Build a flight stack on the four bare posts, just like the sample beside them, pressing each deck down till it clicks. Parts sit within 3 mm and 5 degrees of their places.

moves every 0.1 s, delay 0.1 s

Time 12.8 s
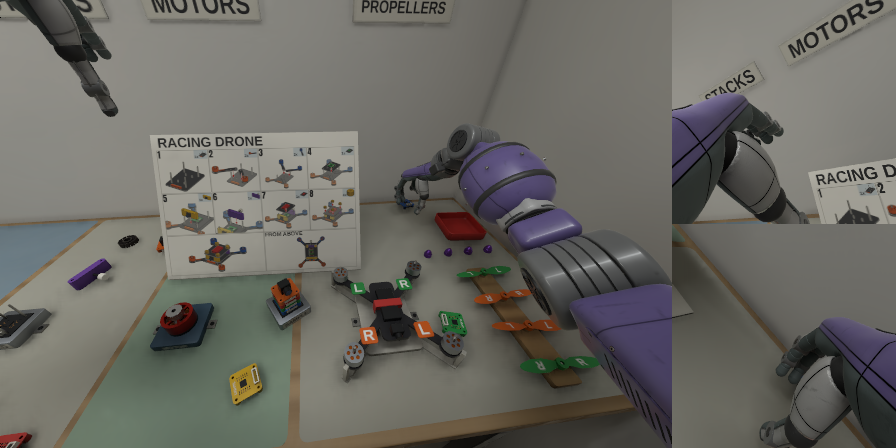C537 R549582384499600502453498588050t515515624i524579625m506580625r490540566e568551291 L422505337489587547546547424096t515512623i521394624m504394625r487393622e390527273 E502537

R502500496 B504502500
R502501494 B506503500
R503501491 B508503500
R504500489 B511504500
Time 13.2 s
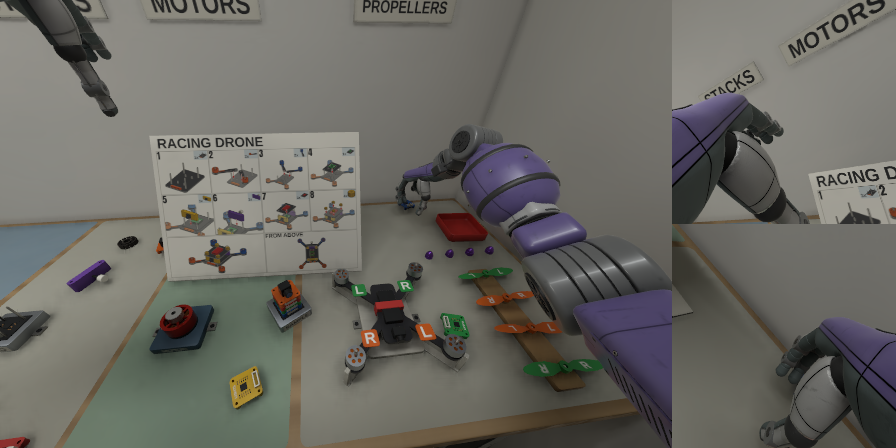C537 R550583382499600502453498588050t515515624i524579625m506580625r490540566e570553290 L422505337489587547546547424096t515512623i521394624m504394625r487393622e390527273 E502537

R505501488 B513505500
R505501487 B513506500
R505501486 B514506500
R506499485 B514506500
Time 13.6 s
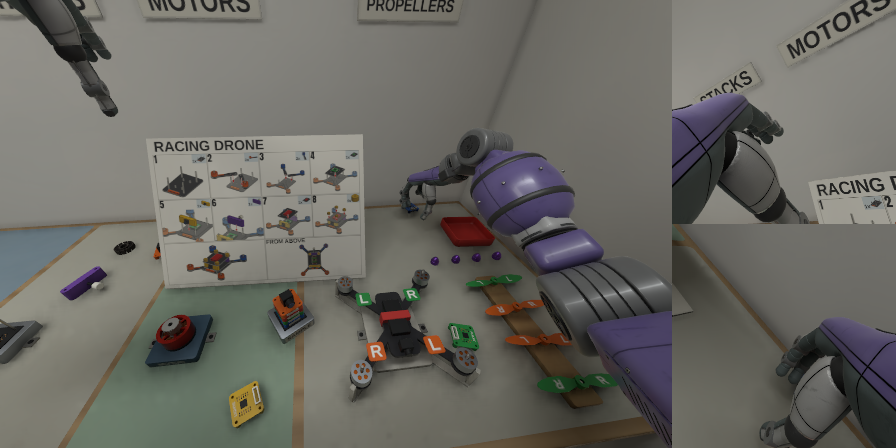C537 R552583377499600502453498588050t515515624i524579625m506580625r490540566e575557286 L422505337489588547546547424096t515512623i521394624m504394625r487393622e390527272 E502537

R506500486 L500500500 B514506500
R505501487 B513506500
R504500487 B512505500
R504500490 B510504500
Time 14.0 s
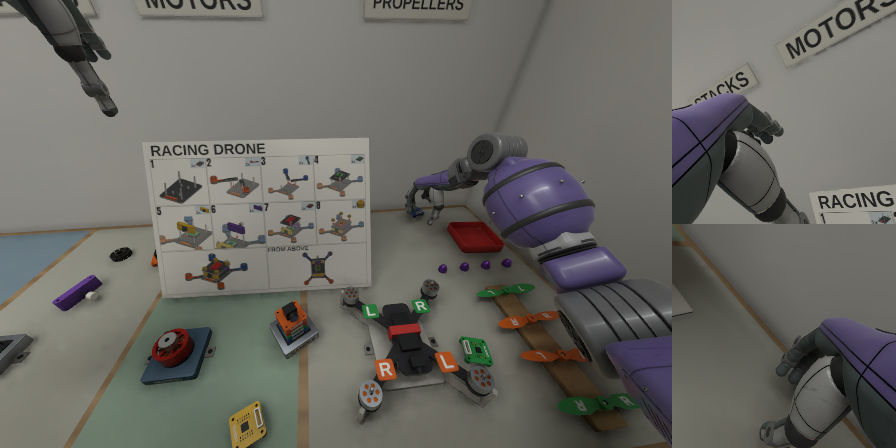C537 R554583371499600502453498588050t515515624i524579625m506580625r490540566e580562282 L422505337489588547546547424096t515512623i521394624m504394625r487393622e390527272 E502537

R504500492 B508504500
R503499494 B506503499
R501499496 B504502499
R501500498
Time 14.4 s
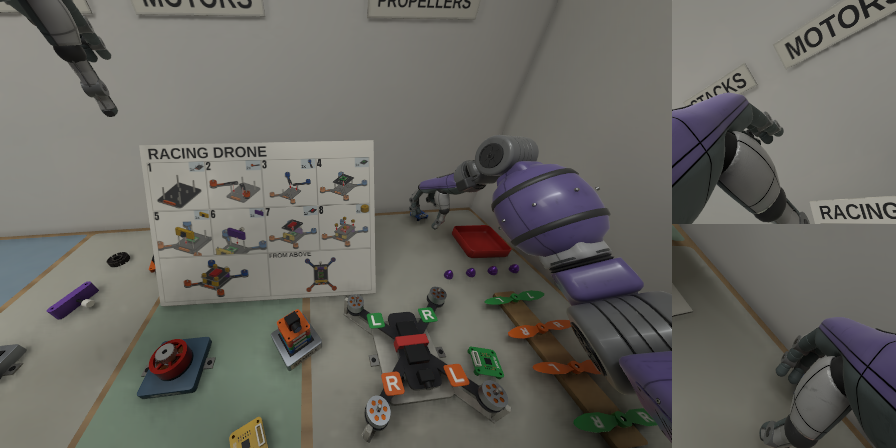C537 R556582367499600502453498588050t515515624i524579625m506580625r490540566e583564280 L422505337489588547546547424096t515512623i521394624m504394625r487393622e390527273 E502537

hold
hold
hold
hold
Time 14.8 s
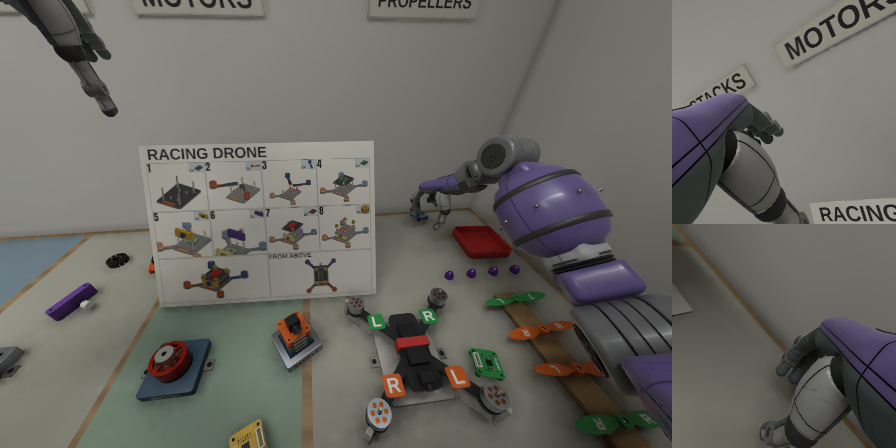C536 R556582367499600502453498588050t515515624i524579625m506580625r490540566e583564280 L422505337489587547546547424096t515512623i521394624m504394625r487393622e390527273 E502537

R502490509500502500500
R503482520500504500500
R505486534500506500500
R507499541500506500500
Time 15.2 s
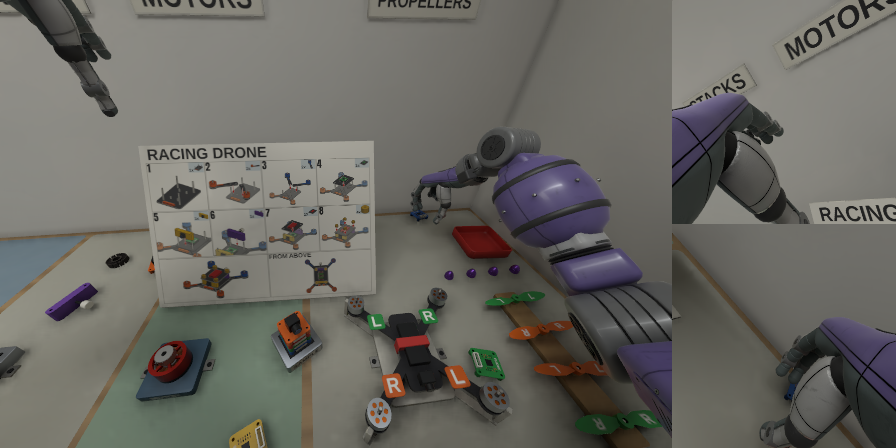C537 R557579371499600502456498590050t515515624i524579625m506580625r490540566e581560283 L422505337489587547546547424096t515512623i521394624m504394625r487393622e390527273 E502537

R506510533501504499500
R503516518501502499500
R502512508
hold
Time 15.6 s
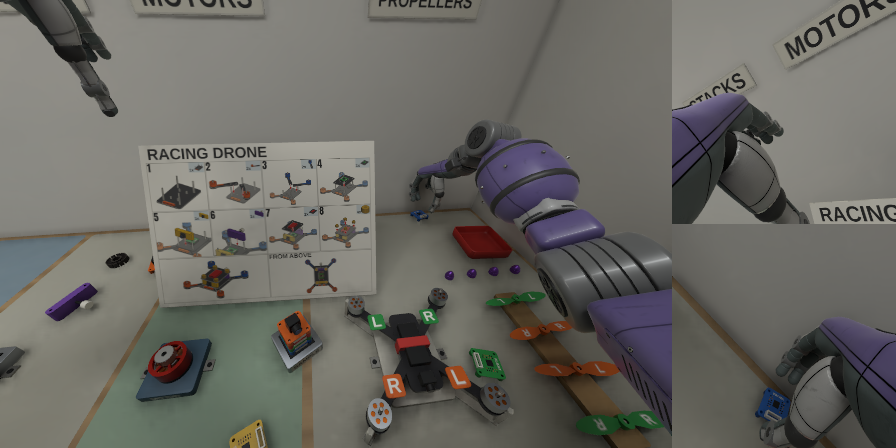C536 R559582384499600502461498592048t515515624i524579625m507576625r490540566e572550290 L422504337489587547546547424096t515512623i521394624m504394625r487393622e390527273 E502537

R500504503
Rm499505501
R502505501m499507501
R509511500497500500500m499507500
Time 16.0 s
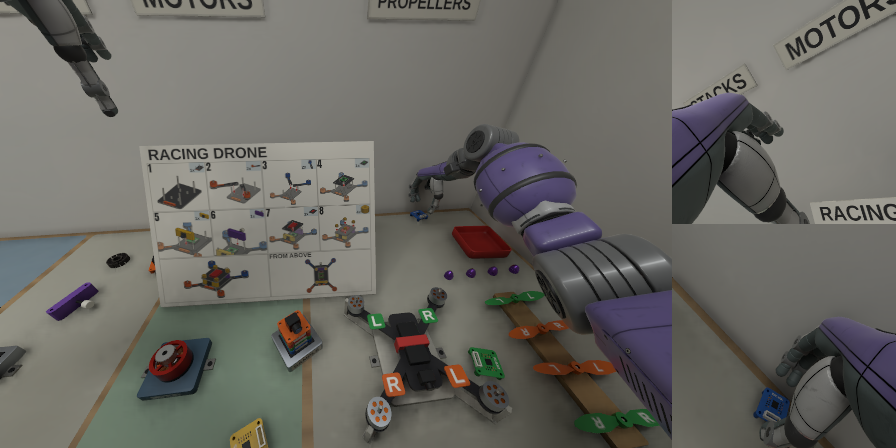C536 R559582385499600504461496592048t515515624i524579625m507575625r490540566e572551290 L422504337489587547546547424096t515512623i521394624m504394625r487393622e390527273 E502537

R516518498497499500500m498507500
R513520497
R507518497498500500500
R502513497
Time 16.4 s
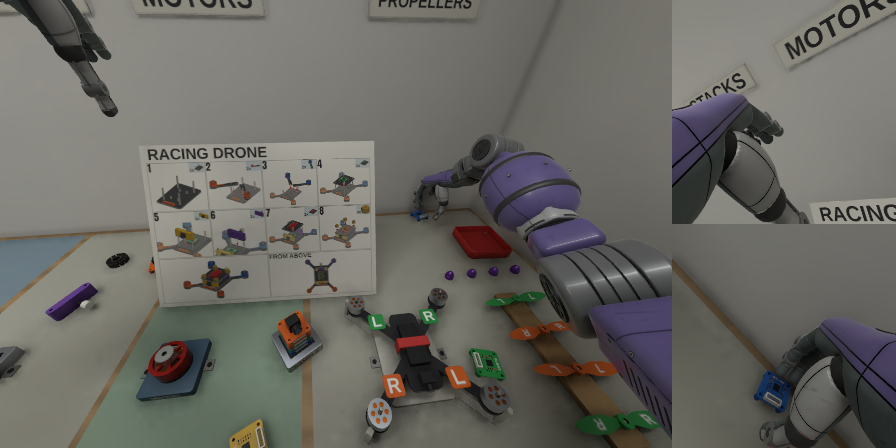C537 R564588383499600502460498591051t515514624i524579625m506582626r490540566e573552289 L422505337489587547546547424096t515512623i521394624m504394625r487393622e390527272 E502537

R500509498m501497500
R500505498
R500502497m501497500
R501502494m500498500
